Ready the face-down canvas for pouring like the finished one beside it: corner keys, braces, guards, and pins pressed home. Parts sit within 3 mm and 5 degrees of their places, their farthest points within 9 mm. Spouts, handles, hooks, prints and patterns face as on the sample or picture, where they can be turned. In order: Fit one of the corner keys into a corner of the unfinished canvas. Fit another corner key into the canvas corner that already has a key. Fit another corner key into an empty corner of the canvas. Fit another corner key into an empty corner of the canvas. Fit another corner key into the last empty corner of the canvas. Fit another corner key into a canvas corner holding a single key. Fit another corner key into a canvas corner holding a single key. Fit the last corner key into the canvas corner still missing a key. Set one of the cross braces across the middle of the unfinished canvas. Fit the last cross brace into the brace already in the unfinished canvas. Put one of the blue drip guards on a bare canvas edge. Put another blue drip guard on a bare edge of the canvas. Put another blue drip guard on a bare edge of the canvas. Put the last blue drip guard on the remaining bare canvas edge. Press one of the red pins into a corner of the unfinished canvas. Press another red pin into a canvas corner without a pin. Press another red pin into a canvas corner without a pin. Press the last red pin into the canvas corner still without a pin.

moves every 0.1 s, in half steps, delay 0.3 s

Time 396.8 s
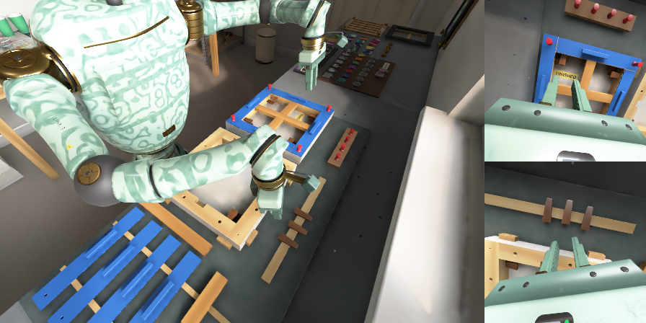C549 R522625312524597494472501404026e437579307 L560602426517598489443500417026e522562497

R500520491497508499500
R498508501
hold
hold
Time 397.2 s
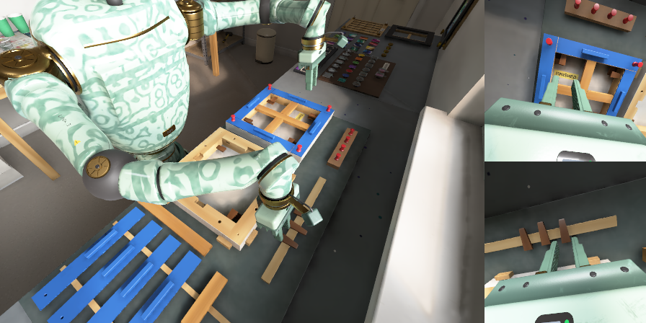C549 R523630302520597486442500418026e440578310 L560602426517598489443500417026e522562497

R498512501
R497524502
R497526502
R499520503
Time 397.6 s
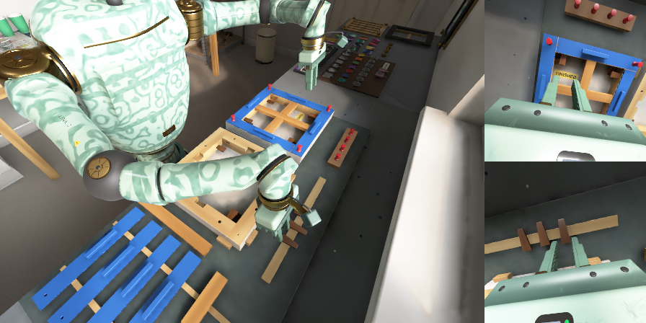C549 R523630303520597486442500418026e440579310 L560602426517598489443500418026e522562497

hold
R500504500502500499474
hold
hold
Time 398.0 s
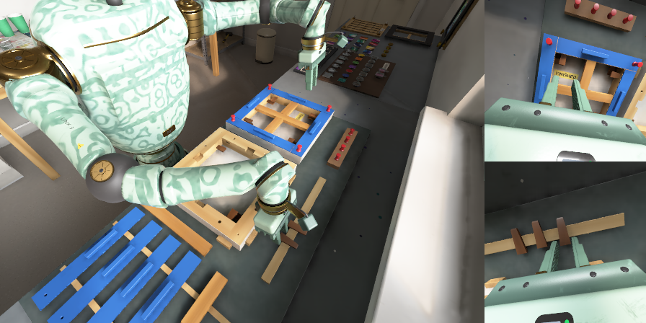C549 R523635303520597486442500418026e440581310 L560602426517598489443500418026e522562497

hold
R498496501
R498484501
R496466505500498500500
R487448518498488501500
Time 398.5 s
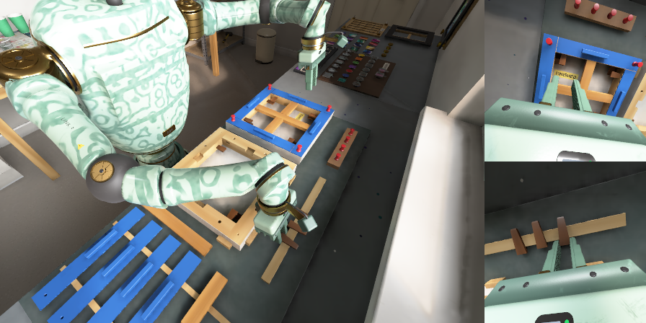C549 R523636303520597487442501418019e439582310 L560602426517598489443500417026e522562497

R476440536498476501500
R459454566500458500500
R443476591500442500500
R432494608501430502500
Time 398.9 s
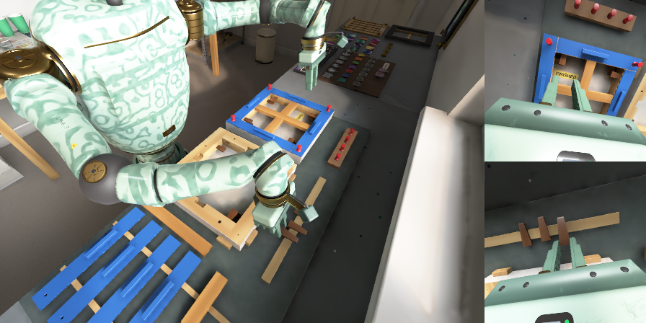C549 R521628305521597487447500415019e438580308 L560602426517598489443500418026e522562497

R427500616501424502500
R424502620501422502500
R423502618501424502500
R423502618501424502500e489524501
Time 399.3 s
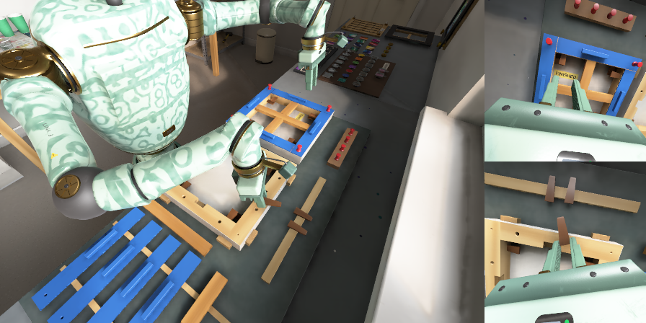C549 R510623324526597497486500401019e430581302 L560602426517598489443500418026e522562497

R423500618501422502500e499526510
R425500617501424502500
R428500609501428502500
R439500588501442502500
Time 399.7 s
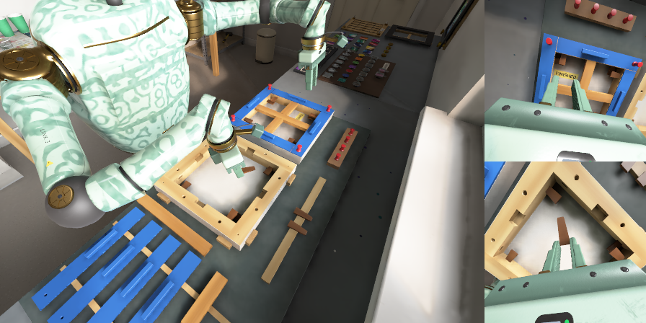C549 R494623348524597510539500408019e426585300 L560602426517598489443500417026e522562497

R454502566503456501500
R472506541503474501500
R487508521501486502500
hold
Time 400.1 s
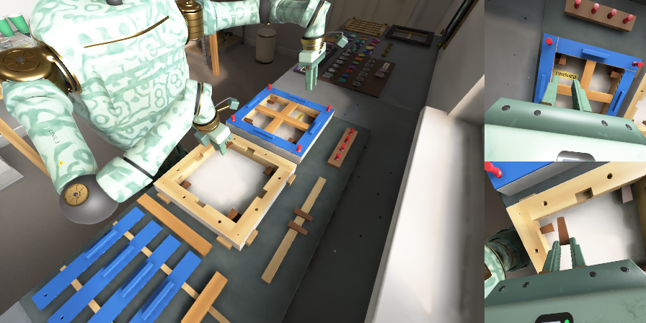C549 R481623368517597520576501435019e428588303 L560602426517598489443500417026e522562497

hold
hold
R500516500500498500500
R500530500502494499500e489534509
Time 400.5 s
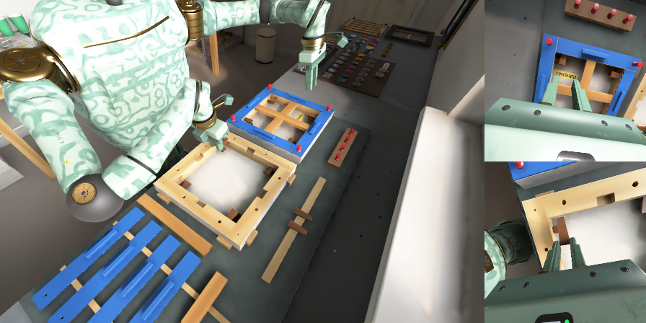C549 R479624372514596522582502442019e429589305 L560602426517598489443500418026e522562497

R502534503501494497500
R504526507499494498500
R507514512
R509504516
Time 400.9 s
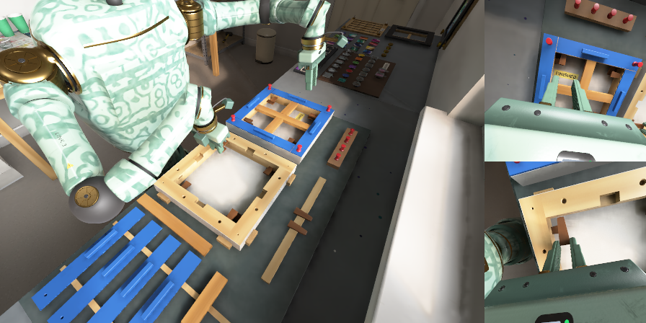C549 R479628372513596523583502445019e428593305 L560602426517598489443500418026e522562497

R510500517
R510498517
R505498513
R501498506
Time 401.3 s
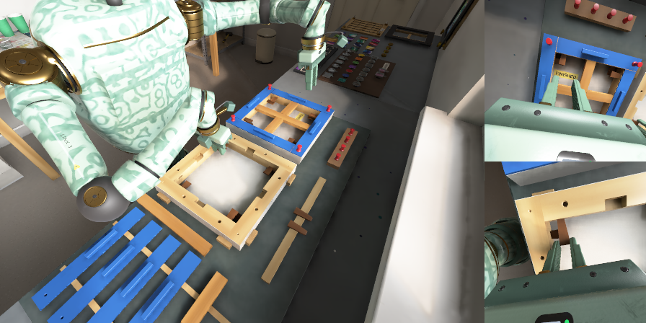C549 R480631374513597523584501446019e429596308 L560602426517598489443500418026e522562497

hold
R500498504503500498510
R501498506502500499504
R501498502
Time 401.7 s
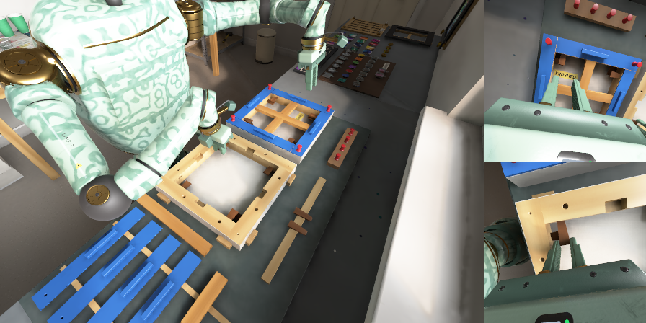C549 R481631374513597522584501446019e430595308 L560602426517598489443500418026e522562497

R493498492500502500500
R489498483500506500500
R486498483500508500500
R486498483500506500500
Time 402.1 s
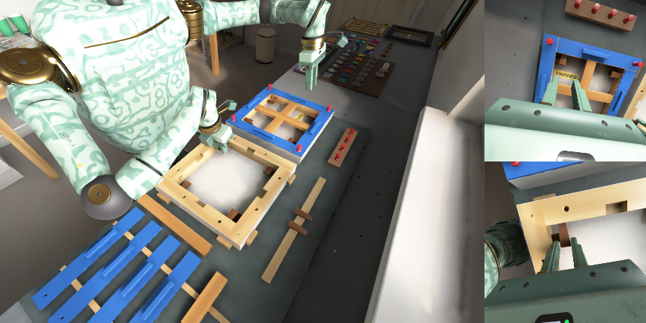C549 R481631375513596523584501446023e430596308 L560602426517598489444500417026e522562497

hold
R495500496
hold
R500500500500502500477
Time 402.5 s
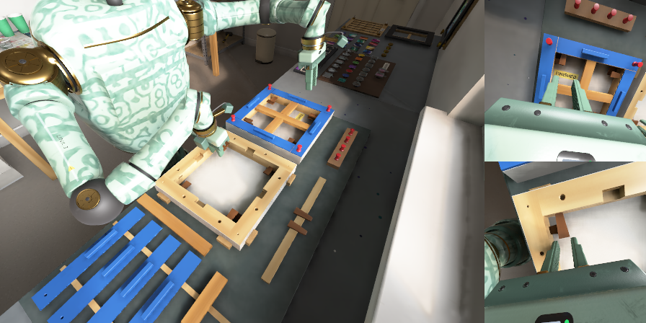C549 R478631371514596522582501442023e427595305 L560602426517598489443500418026e522562497

hold
hold
hold
R500498504
R506498510
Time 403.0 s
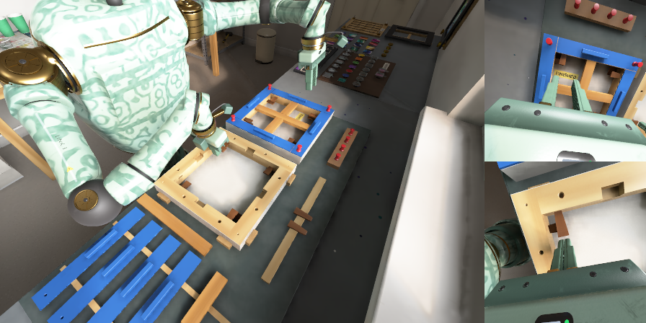C549 R478631371514596522581501442000e426595305 L560602426517598489443500417026e522562497

R510498517
R512498521e520504519
R515496528e522506522
R519496535
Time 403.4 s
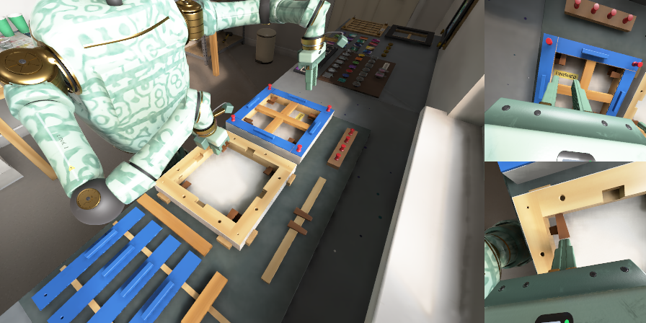C549 R479631372514597522581501442000e427595306 L560602426517598489443500418026e522562497

R517496531
hold
hold
hold
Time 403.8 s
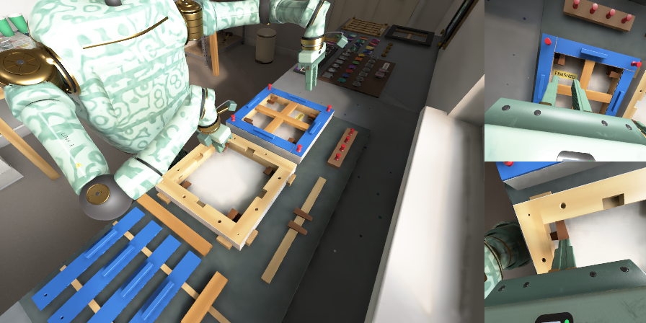C549 R481631375513597520581501441000e431595308 L560602425517598489443501418026e522562497

R502498508
R496498497
R496486493503500498500
R499470489502502499526
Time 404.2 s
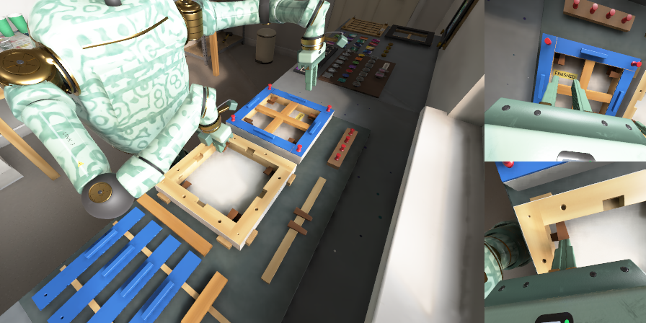C549 R481631375513597520581501441000e432594309 L560602425517598489443501418026e522562497

R516466475502516499500
R540474460502532499500
R567486440500552500500e503482494
R587494422500568500500e509486500
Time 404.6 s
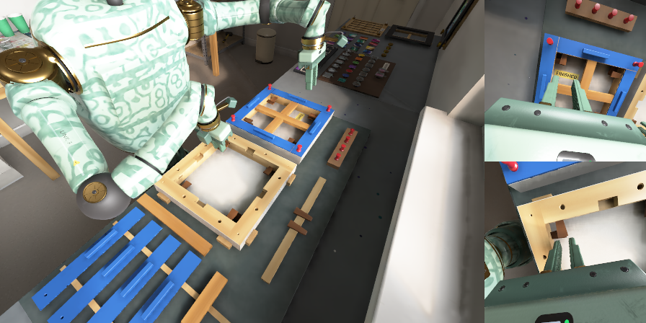C549 R481627373514597521580501441026e431592307 L560602426517598489444500417026e522562497

R598496409500578500500e514482504
R602498403499582498500e522478511
R602498400497584499500e531476519
R602498403497584499500
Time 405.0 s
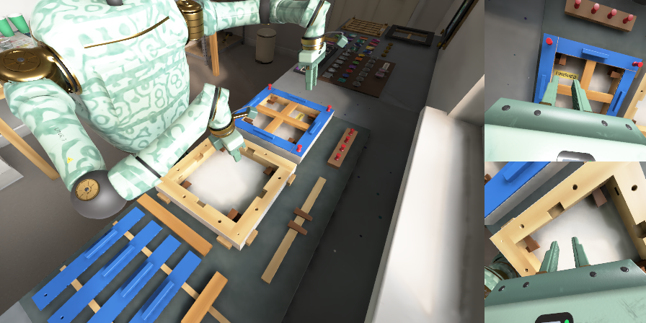C549 R496624360521597514551502414026e432588305 L560602426517598489443500417026e522562497

R602498403499584498500
R600498404499582498500
R589504412497574499500
R574512427496562497500
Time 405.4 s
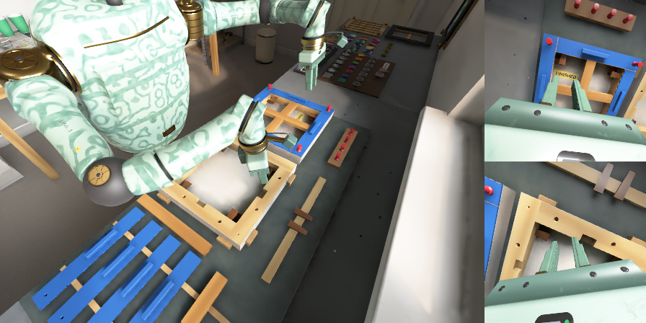C549 R517625339524597500493501400026e438583309 L560602426517598489444500417026e522562497

R547522453496542497500
R523526476498522497500
R507518492
hold
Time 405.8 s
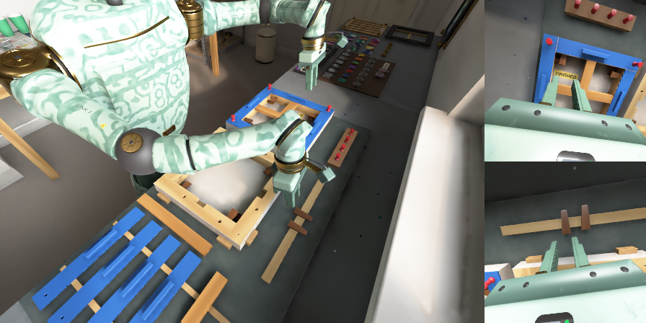C549 R534627322520597488447500415026e450576322 L560602426517598489444500417026e522562497

R500500500
hold
hold
R498512501
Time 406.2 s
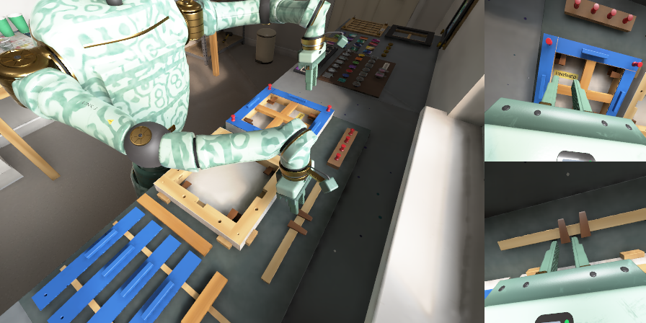C549 R536630321520597486442501418026e452576327 L560602426517598489443500418026e522562497

R497524502
R497528502
R498522501
R500512500
R500504500500502500474
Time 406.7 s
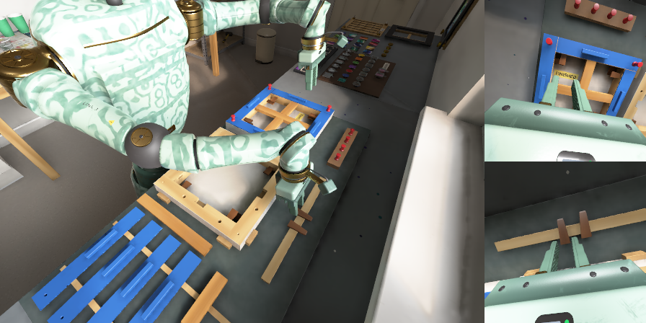C549 R535633321520597486442500418026e452578327 L560602426517598489443500417026e522562497

hold
R498498501500500500500
hold
R498496501
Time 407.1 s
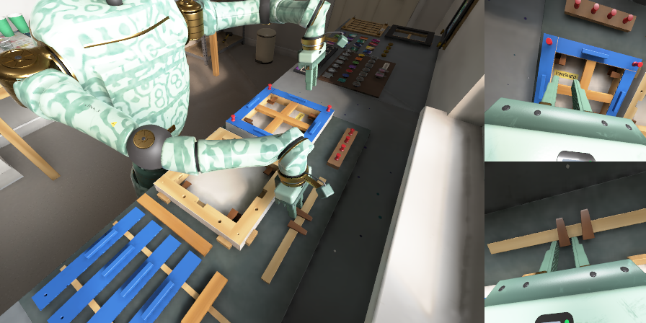C549 R535636321520597486442500419019e452579328 L560602426517598489443500417026e522562497

R498482501
R496466505
R487448521
R474440540
R455454571
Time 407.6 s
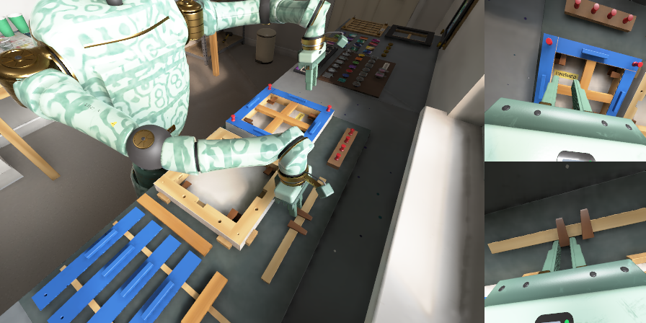C549 R535635321520597486442500419019e452579328 L560602426517598489443500417026e522562497

R439478596e479504466
R429494610
R427498611
R435500598501500502500
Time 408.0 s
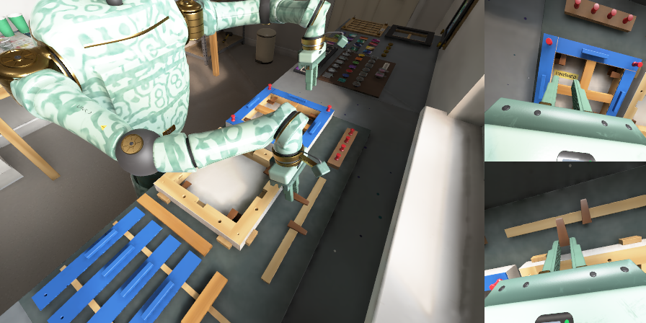C549 R530624329520597486442500419019e449577321 L560602426517598489443500418026e522562497

R450502578
R470506549
R486510524
hold
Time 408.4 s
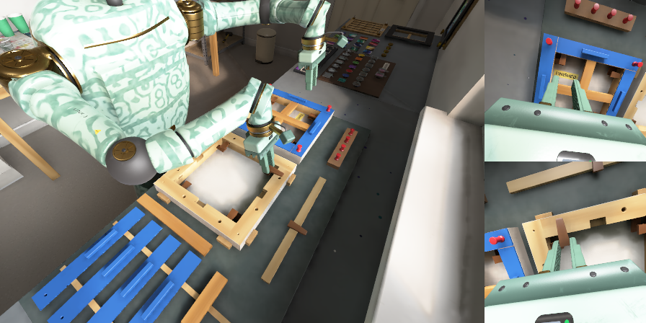C549 R517623350520597485442500419019e447578318 L560602426517598489443500418026e522562497

R497502502
hold
hold
R498516501
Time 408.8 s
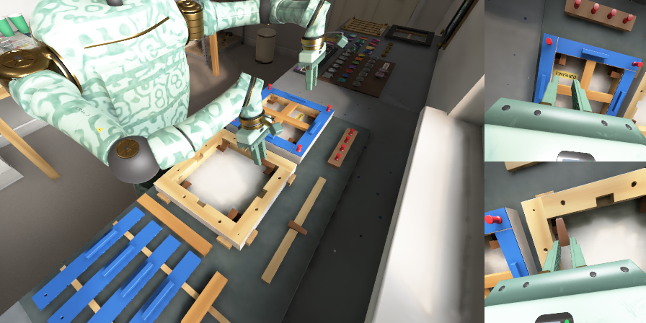C549 R513625357520597486442500419019e447578319 L560602426517598489443500418026e522562497

R501530502
R503534498
R506526494502500499500
R510514492
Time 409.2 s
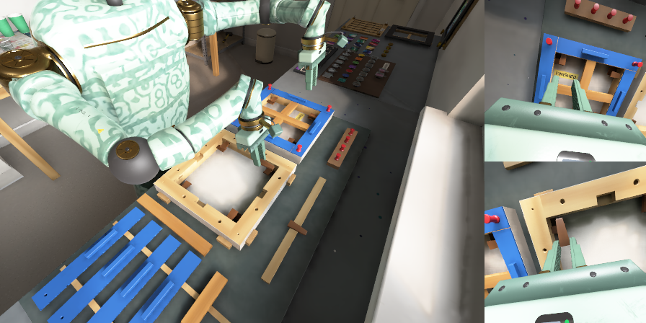C549 R512627357519597486442500419019e447579319 L560602426517598489443500418026e522562497

R513502491
R514498488
R514498488
R508498493
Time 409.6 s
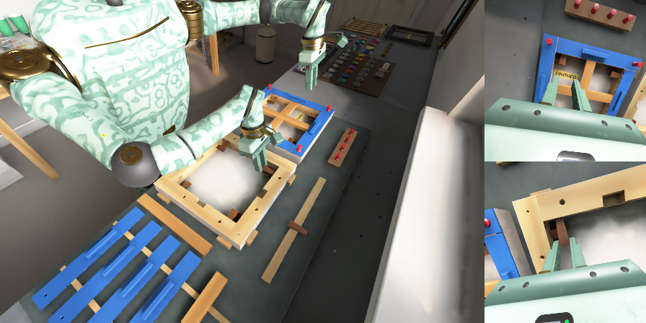C549 R514632356520597487442501419019e446583319 L560602426517598489443500418026e522562497

R503498498
R502498499
R502498499499500498510
R502498499499500498505
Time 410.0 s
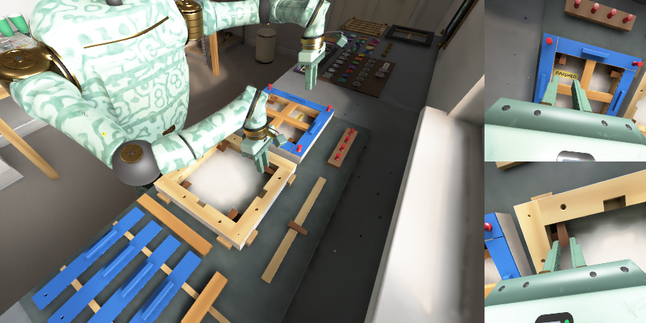C549 R515632355519597487442501419019e447583320 L560602426517598489443500417026e522562497

hold
hold
R497498502
R490498506
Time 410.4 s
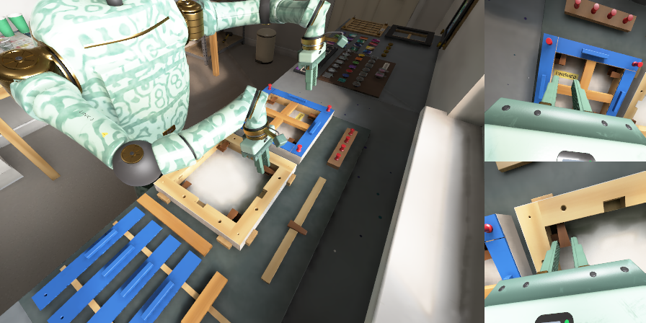C549 R516632355520597487441501419024e447582320 L560602426517598489443500417026e522562497

R483500511
R480500513
R482498512
R488498507
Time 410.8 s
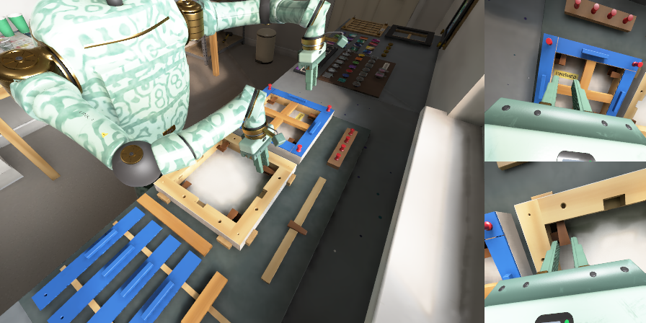C549 R515631356520597486442501419024e447583320 L560602426517598489443500418026e522562497

hold
R498500501
R498498501500500500476
hold
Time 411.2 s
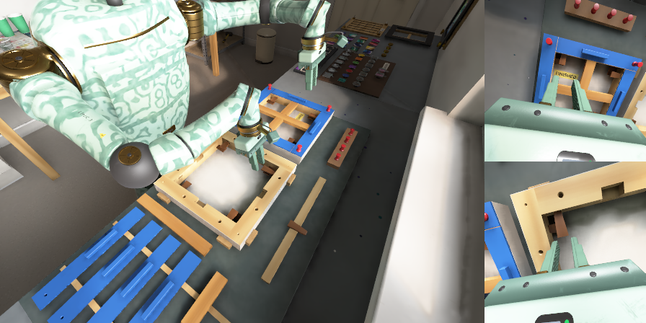C549 R512631357520597486442501419024e446582319 L560602426517598489443500418026e522562497

hold
hold
R500500500
R506498494
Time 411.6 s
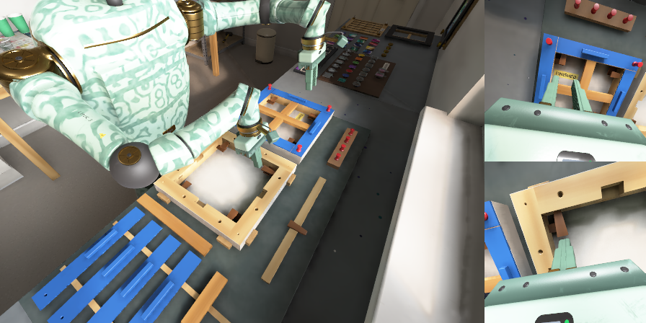C549 R511631358520597486442501419000e446582319 L560602426517598489443500418026e522562497

R512498489
R516498484
R519498480
R525498475
R527500474
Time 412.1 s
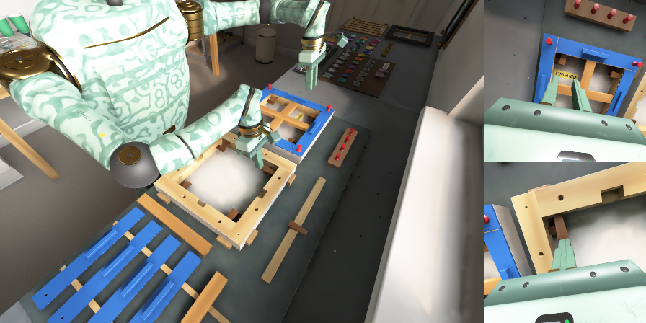C549 R513631357520597487442501419000e446582319 L560602426517598489443500418026e522562497

R522500478
R514498483
hold
hold
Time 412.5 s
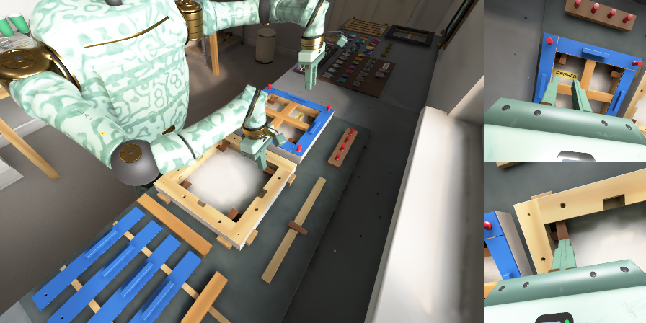C549 R515631355518598488442501419000e447582320 L560602426517598489443500417026e522562497

R504500491e496508500
R495498498
R493486504
R492470502498500497526
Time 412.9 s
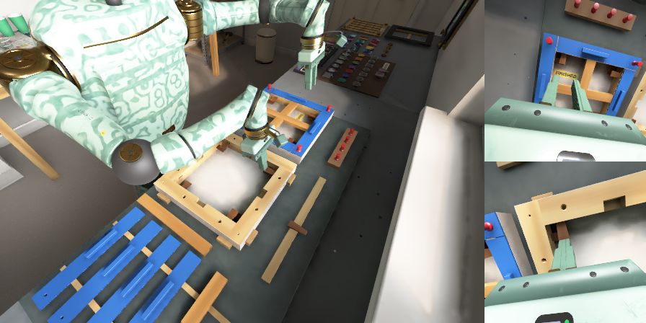C549 R515631355518598489442501418000e447582320 L560602426518598488443500418026e522562497

R503464480
R516472450500500500500
R532484414
R542494390
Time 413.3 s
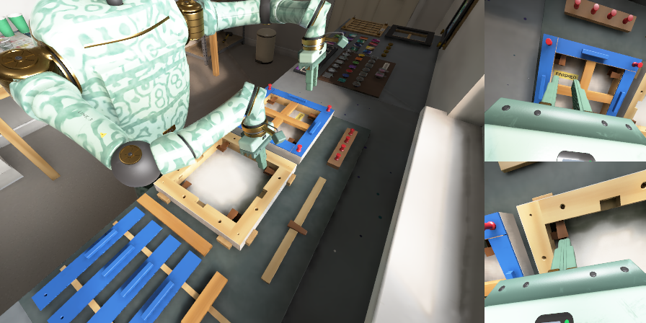C549 R514628355520597487442501419013e447581319 L560602426517598489443500418026e522562497

R544498377498500501500
R543500376
R541506384
R538516399
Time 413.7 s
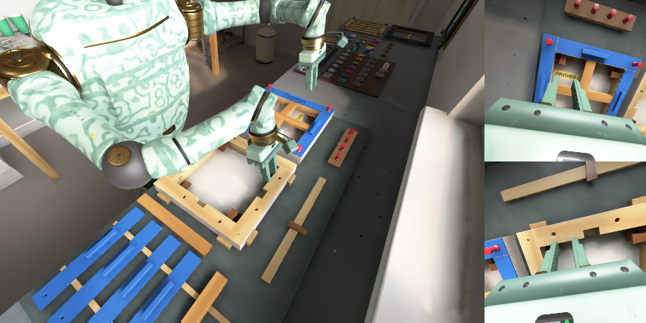C549 R520624339520597487442501419026e445579316 L560602426517598489443500418026e522562497

R525524434
R512526468
R504518491
hold
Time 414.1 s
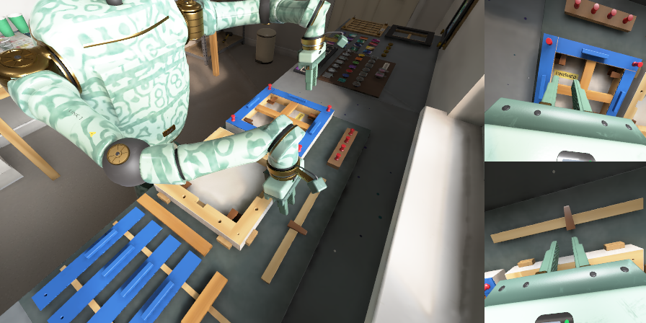C549 R529626316519597487442501419026e446577317 L560602426517598489444500417026e522562497

R500500500
hold
R498502501
R498512501
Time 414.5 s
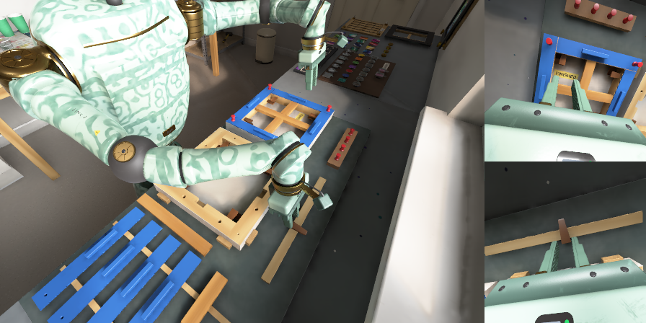C549 R530630311520597487442501419026e447578319 L560602426517598489443500417026e522562497

R496522500
R497526502
R498520501
R500510500
R500504500500500500474
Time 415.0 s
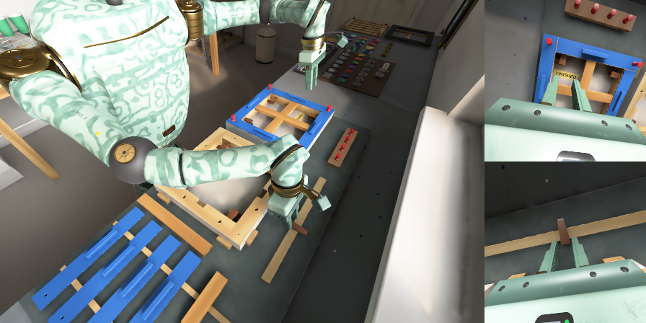C549 R530633311520597486442500419026e447580319 L560602426517598489443500418026e522562497

R498500501
hold
hold
R500496500
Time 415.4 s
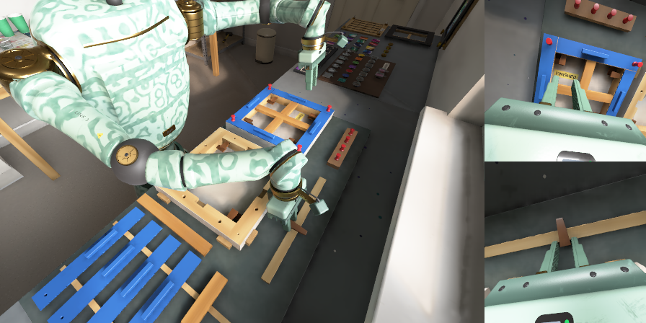C549 R530636311520597486442500419019e447581320 L560602426517598489443500418026e522562497

R498484501
R497470502500496500500
R483452507500478500500
R469442515500458500500
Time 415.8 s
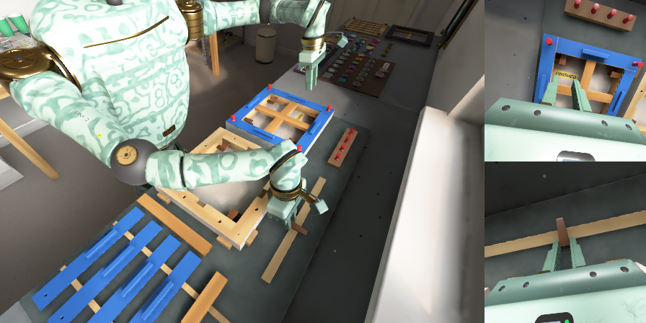C549 R530635311520597486442500419019e447581320 L560602426517598489443500418026e522562497

R453454522500434500500
R440474528499414503500
R435490531499406503500
R432498533501404502500
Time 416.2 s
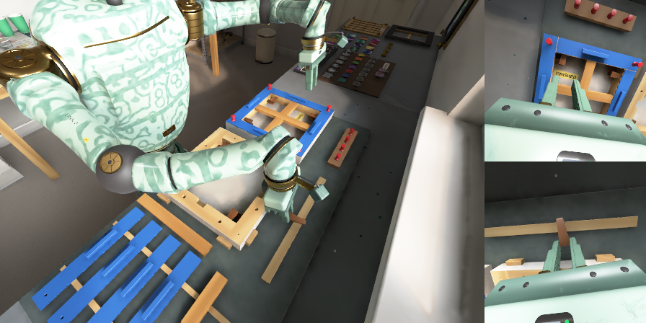C549 R526626313523597490460501408019e443579314 L560602426517598489443500418026e522562497

R430500534501404502500
R430500534501404502500
R429500533501404502500
R429502533501404502500
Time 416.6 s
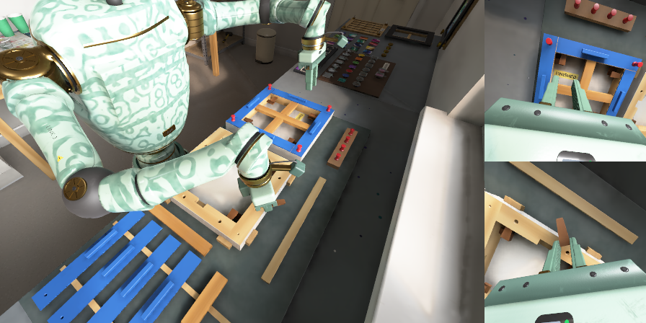C549 R513623320525597506525500403019e432584304 L560602426517598489443500418026e522562497

R428500531501404502500
R428502531501404502500
R427500529501404502500
R427500529501402502500e485508494
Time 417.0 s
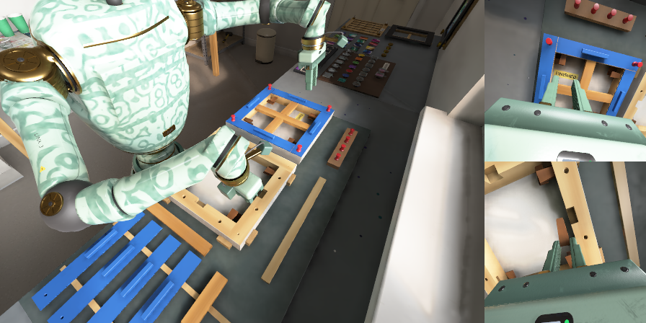C549 R498623326516597520580500440019e423587299 L560602426517598489443500418026e522562497

R426500527501404502500e488508495
R425502526501404502500e491504496
R425500526499404503500e493498495
R428500524499406503500e493488492
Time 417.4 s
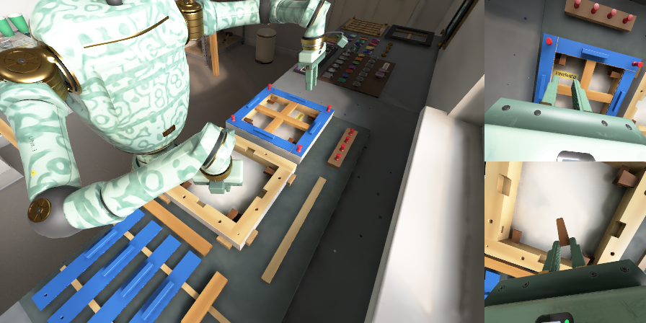C549 R484623332500596526600499504019e418588297 L560602426517598489443500418026e522562497

R440500520502420503500e495480491
R453500514502438503500e497476490
R470504508501462502500e498484492
R486508503500482500500e498494497
